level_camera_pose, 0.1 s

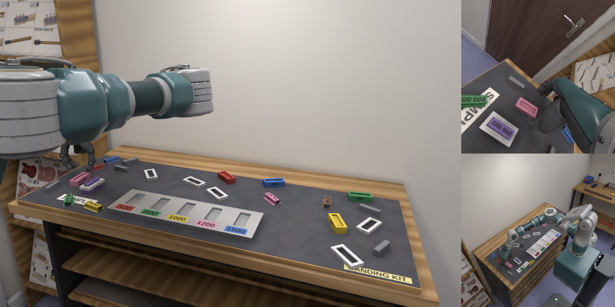R -430 391 913, 0 100 0, -98 0 22, 47, tips 15 16 124, 24 78 125, 6 78 125, -10 40 66, -22 39 60. Base. Camera 456, 0 36 93, 100 -1 0
R392598478500600500402500522047t500500500i500500500m500500500r500500500l500500500 B500500500

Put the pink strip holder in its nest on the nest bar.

R392600478500600500402500522039t500505500i500495500m500496500
